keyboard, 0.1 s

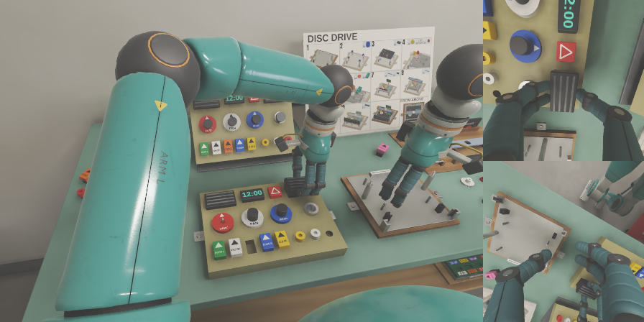R 306 392 359, 0 100 1, -75 0 -66, 35, tips 0 -27 146, 12 26 147, -12 25 147. L 143 459 444, -7 100 -2, -21 0 98, 35, tips 0 26 145, 12 -26 146, -12 -26 146. Base. Camera 1319, 1 67 74, 100 -1 0

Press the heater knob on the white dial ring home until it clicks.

L> f1 x15
